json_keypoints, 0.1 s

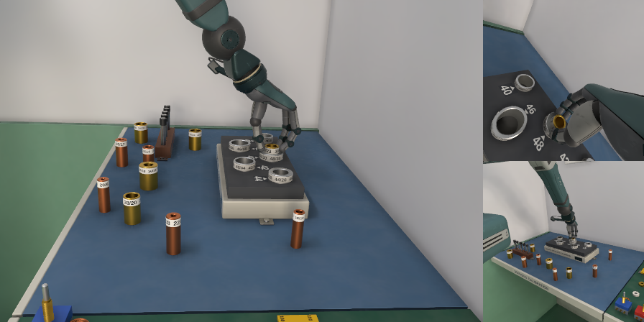R 742 -83 85, 0 0 -100, 99 -14 0, 28, tips 15 24 124, 24 67 125, 6 66 126. Camera 284 -807 356, 45 83 -34, 89 -46 5
{"arm": {"points": [742.1, -83.1, 204.8, 718.4, -80.0, 84.8, 765.6, -86.7, 84.8], "thumb": [14.9, 23.8, 124.4], "index": [23.7, 66.6, 125.4], "middle": [5.9, 66.4, 125.6]}}

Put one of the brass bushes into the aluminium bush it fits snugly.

{"arm": {"points": [742.3, -83.0, 204.9, 716.4, -79.6, 85.0, 767.8, -86.9, 84.9], "thumb": [14.8, 23.1, 124.3], "index": [23.7, 68.9, 125.5], "middle": [5.9, 70.4, 125.6]}}
